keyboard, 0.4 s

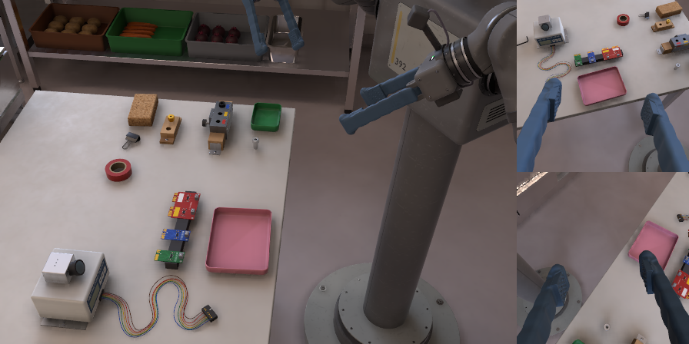R 44 653 1083, 29 67 -68, -82 -20 -54, 82. L 167 570 748, -72 66 23, 43 17 89, 92. Camera 973, 0 69 72, 100 0 0

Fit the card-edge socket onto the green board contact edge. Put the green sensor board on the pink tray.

R> a20 f29 s45 e16 l2 x41 L> a36 f44 s19 i2 q9 l7 x51
